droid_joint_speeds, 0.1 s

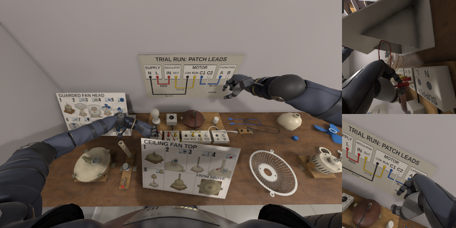R joints 84 76 -81 126 51 -50 67, 539 -250 376, 30 26 -92, 95 -1 30, 14, tips 15 26 125, 15 68 126, 6 43 74, -10 41 66, -22 39 59. L joints 47 44 -75 83 130 -53 -153, 498 91 105, 46 -61 -64, 76 64 -7, 0, tips 16 -36 124, 16 -58 125, 7 -45 63, -10 -43 56, -22 -42 51. Torso joints 807. Base. Head 0 50. Camera 127 1 714, 64 0 -76, 0 -100 0

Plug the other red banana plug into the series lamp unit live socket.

[0.01, 0.00, 0.00, 0.01, -0.01, -0.01, 0.01, 0.85, 0.000, 0.000, 0.000, 0.000, 0.000, 0.000, 0.000, 0.000, 0.000, 0.000, 0.000, 0.000, 0.000, 0.000, 0.000, 0.00, 0.01, 0.00, 0.01, 0.00, 0.00, -0.01, 1.00, 0.000, 0.000, 0.000, 0.000, 0.000, 0.000, 0.000, 0.000, 0.000, 0.000, 0.000, 0.000, 0.000, 0.000, 0.000, 0.000, 0.000, 0.000, 0.00, 0.00, 0.00]
